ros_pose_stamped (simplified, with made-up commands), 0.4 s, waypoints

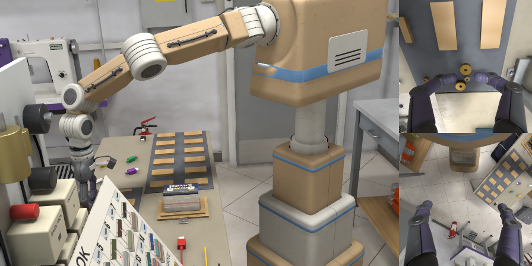R 283 30 528, 0 0 -100, 0 100 0, 126, tips 0 -74 146, 0 74 147. L 168 735 31, 0 0 -100, -82 57 0, 29, tips 0 23 130, 0 -22 131. Base. Camera -804 1058 623, 75 -55 -38, -61 -79 -6
right_pose: {position: {x: 0.2832, y: 0.0304, z: 0.5277}, orientation: {x: 0.000, y: -1.000, z: 0.000, w: 0.002}}
right_gripper: {position: 0.1261}
right_thumb: {thumb_x: 0.0000, thumb_y: -0.0744, thumb_z: 0.1461}
right_index: {index_x: 0.0000, index_y: 0.0736, index_z: 0.1467}
left_pose: {position: {x: 0.1685, y: 0.7347, z: 0.0312}, orientation: {x: -0.462, y: 0.887, z: -0.001, w: 0.001}}
left_gripper: {position: 0.0287}
left_thumb: {thumb_x: 0.0000, thumb_y: 0.0230, thumb_z: 0.1300}
left_index: {index_x: 0.0000, index_y: -0.0223, index_z: 0.1309}
base: {forward: 0.0000, left: 0.0000, turn_left: 0.000}

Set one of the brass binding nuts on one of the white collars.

right_pose: {position: {x: 0.2831, y: 0.0303, z: 0.5277}, orientation: {x: 0.000, y: -1.000, z: 0.001, w: 0.002}}
left_pose: {position: {x: 0.1675, y: 0.7353, z: 0.0096}, orientation: {x: -0.462, y: 0.887, z: -0.001, w: 0.000}}
left_gripper: {position: 0.0286}
left_thumb: {thumb_x: 0.0000, thumb_y: 0.0229, thumb_z: 0.1300}
left_index: {index_x: 0.0000, index_y: -0.0224, index_z: 0.1309}
